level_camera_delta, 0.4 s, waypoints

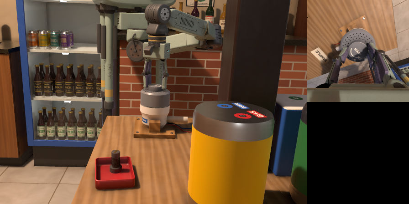R 17 243 1121, 1 100 0, -91 0 41, 53. Camera 427, 1 27 96, 100 -3 0

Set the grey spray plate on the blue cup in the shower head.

R500500499500515501491
